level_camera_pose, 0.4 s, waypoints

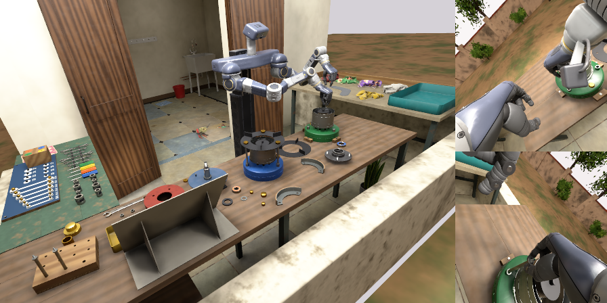R 614 582 1678, 4 100 -1, 89 -4 -45, 0, tips 15 37 124, 16 57 125, 6 45 63, -10 43 56, -22 41 51. L 670 488 1818, -1 100 0, -47 0 88, 16, tips 15 -25 124, 15 -68 126, 6 -44 75, -10 -40 66, -22 -39 60. Base. Camera 782, -4 47 88, 100 9 0
R654645670504600499589496455000t500500500i500500500m500500500r500500500l500500500 L668622705499600500453500588016t500500500i500500500m500500500r500500500l500500500 B500500500

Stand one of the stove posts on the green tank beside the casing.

R654646669504600499589496455000t501510497i502489496r500499500 L668622705500600500453500588016
